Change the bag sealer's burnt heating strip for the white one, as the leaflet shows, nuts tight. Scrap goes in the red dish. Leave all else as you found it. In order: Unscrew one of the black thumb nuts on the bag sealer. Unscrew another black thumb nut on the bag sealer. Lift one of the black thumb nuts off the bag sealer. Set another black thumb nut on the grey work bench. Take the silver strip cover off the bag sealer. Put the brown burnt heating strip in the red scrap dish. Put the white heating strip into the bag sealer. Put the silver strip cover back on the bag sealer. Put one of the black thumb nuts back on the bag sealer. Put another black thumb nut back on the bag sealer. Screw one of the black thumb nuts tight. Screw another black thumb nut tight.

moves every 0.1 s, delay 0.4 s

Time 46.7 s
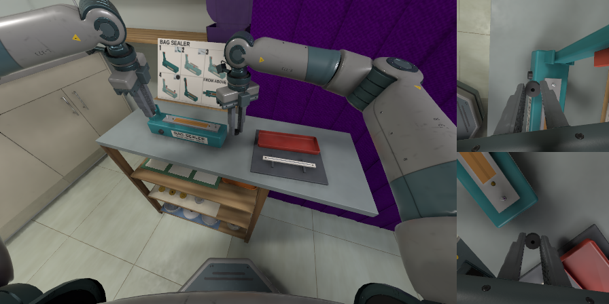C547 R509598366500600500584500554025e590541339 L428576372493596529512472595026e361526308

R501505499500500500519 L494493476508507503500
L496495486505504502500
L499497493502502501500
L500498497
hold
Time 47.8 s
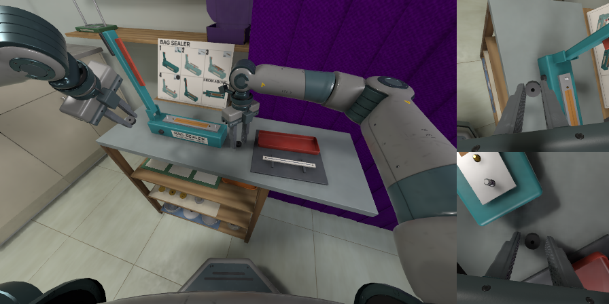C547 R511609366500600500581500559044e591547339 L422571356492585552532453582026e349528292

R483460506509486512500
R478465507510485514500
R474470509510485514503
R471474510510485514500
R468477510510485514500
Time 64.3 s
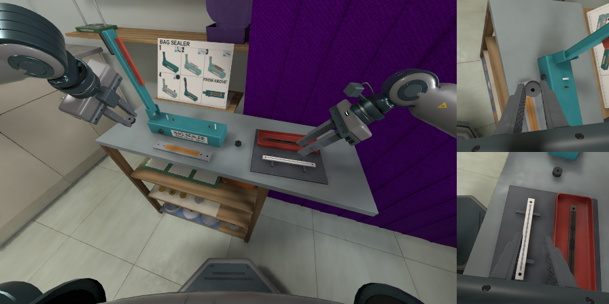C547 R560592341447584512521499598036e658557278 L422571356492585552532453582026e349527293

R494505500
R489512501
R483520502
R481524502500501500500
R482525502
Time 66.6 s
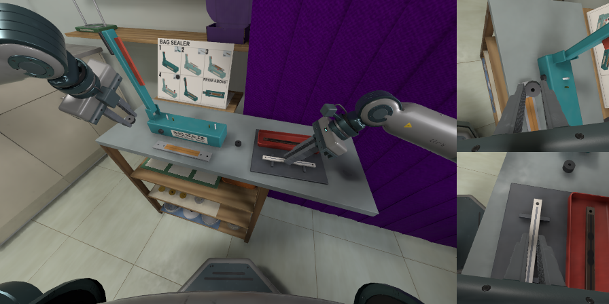C547 R552605341447584511521500598015e654563284 L422571356492585552532453582026e349527293

R440475525501502500500
R437476526501502500500
R436477527501502500500
R435478527501502500500
R435481527501502500500
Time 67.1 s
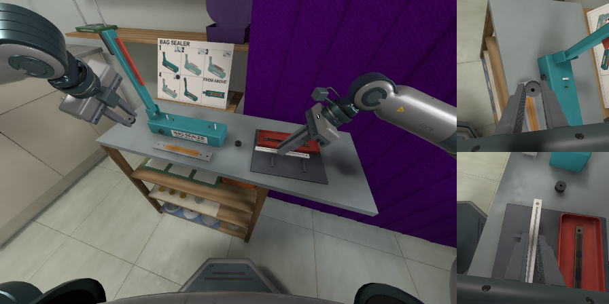C547 R540595347447584511522501598015e644560301 L422571356492585552532453582026e349527293

R434485527501502500500
R434487528501502501500
R434491528501502501500e438490537
R434493528501502501500
R434495528501503500500
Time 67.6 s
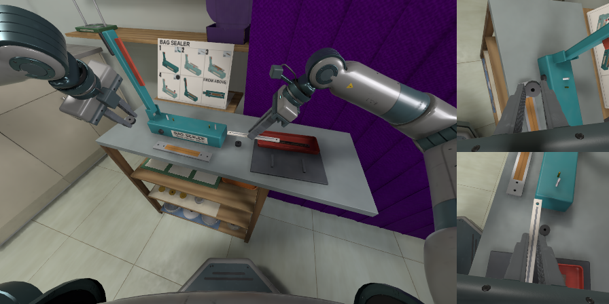C547 R514587358448585513525500597015e622556323 L422571356492585552532453582026e349527293

R433496528
R433496529501502501500
R435497528501502501500
R441499526501502501500
R449502522
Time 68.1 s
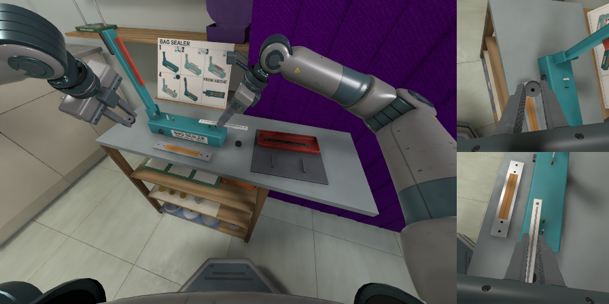C547 R487583370449585514527500596015e596551337 L422571356492585552532453582026e349527292

R465510516
R480515509501501501500
R492514504
hold
hold
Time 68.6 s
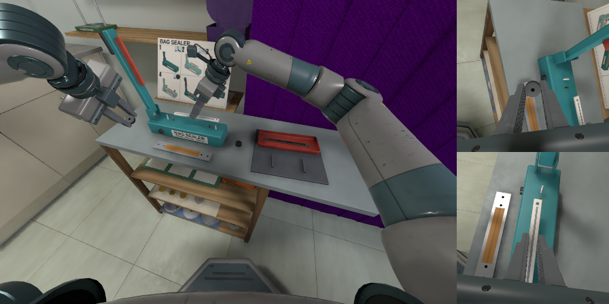C547 R463583381449585515529500596015e573550343 L422571356492585552532453582026e349527292

hold
hold
hold
hold
R502499499
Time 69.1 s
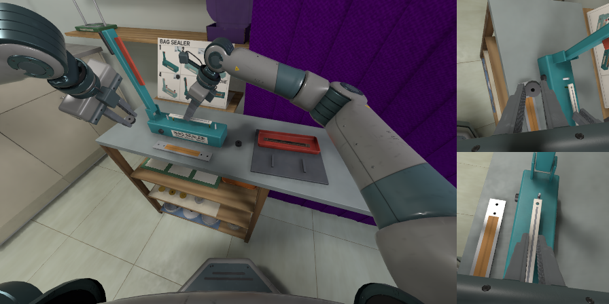C547 R460588383449584516530500595015e571552343 L422571356492585552532453582026e349527292

R503499500
hold
hold
hold
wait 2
R501500499500501500500
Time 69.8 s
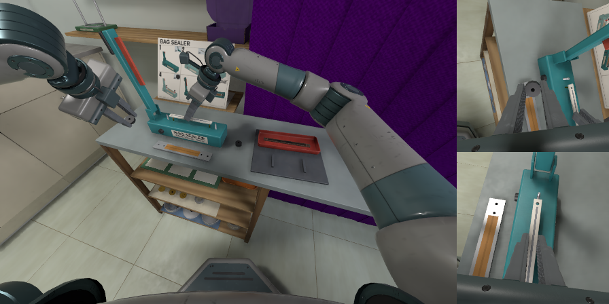C547 R460588383449584516530500595015e572552343 L422571356492585552532453582026e349527292

R501502498
R501504498
R501505499
R501505499
R501505499
R501506499
R501506499
R501506499
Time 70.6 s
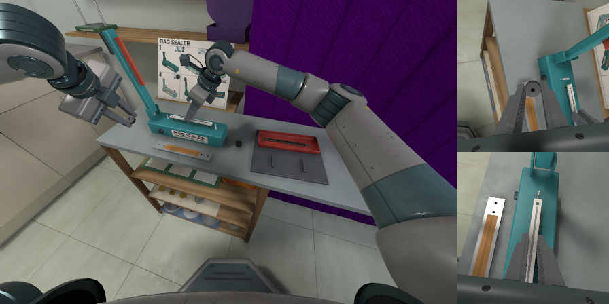C547 R460590383449584516531500595015e572553343 L422571356492585552532453582026e349527292

R501505499
R501505499
R501504499
hold
hold
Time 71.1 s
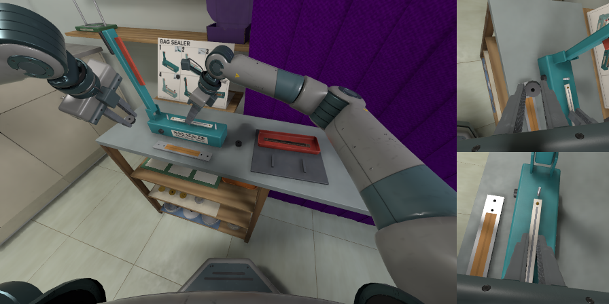C547 R460592383449584516530500595015e572555343 L422571356492585552532453582026e349527292

hold
R501500499500500500521
hold
hold
hold
R501493499
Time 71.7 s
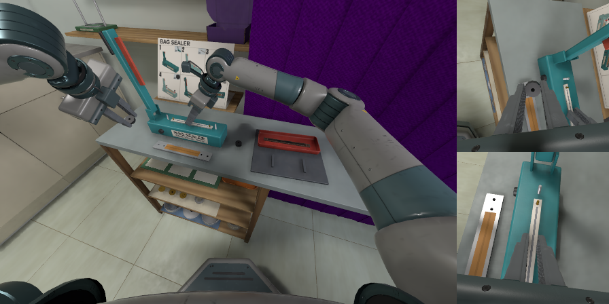C547 R460594383449584516531500595015e572556343 L422571356492585552532453582026e349527293

R501482499
R502472489500500501506
R503470471501500502500
R504477453501500503515
R505489439501500504500
R505504438501500505504
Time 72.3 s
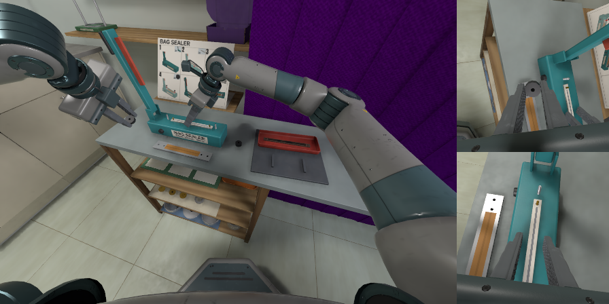C547 R460591383449584516531500595036e572554343 L422571356492585552532453582026e349527292

R505518444501500505500
R504528458
R502530474500499502500
R501525487
hold
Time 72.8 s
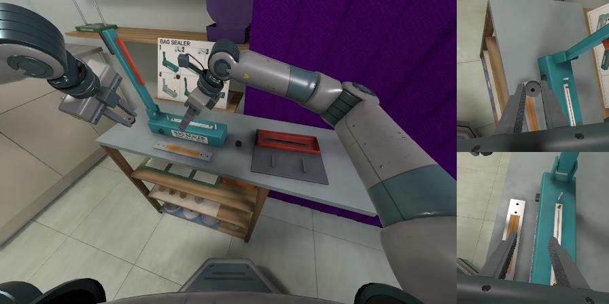C547 R461586364445581518531499595055e581554342 L422571356492585552532453582026e349527293

hold
hold
hold
R501500499
hold
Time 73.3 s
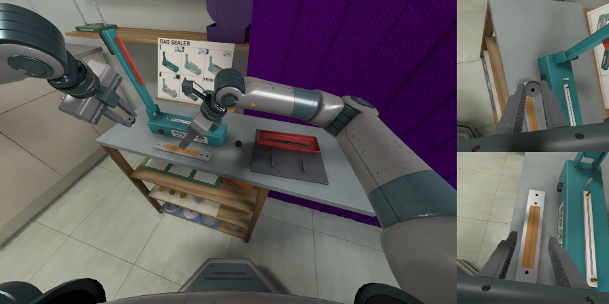C547 R462595356443580518530500595055e583561341 L422571356492585552532453582026e349527292

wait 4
R495506501
R489513502
R483520504
R480524505
R481524505
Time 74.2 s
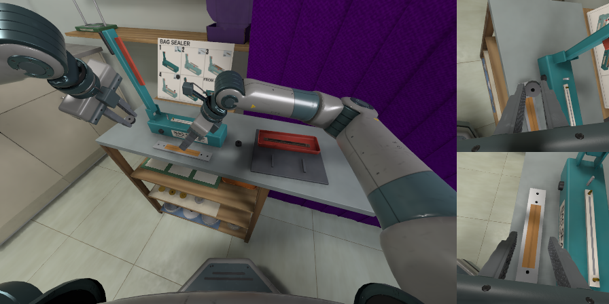C547 R461596356443580518530500595055e582561341 L422571356492585552532453582026e349527293

R484522504
R490518503
R494512501
R498507500e500504499
Re499500500
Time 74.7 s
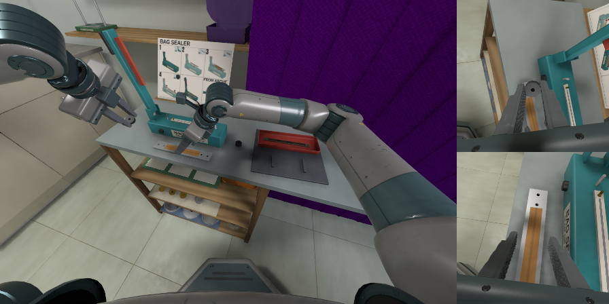C547 R454605358443580518530500595055e576567341 L422571356492585552532453582026e349527293

hold
hold
hold
R501499499501500501460
R501499499501500501460
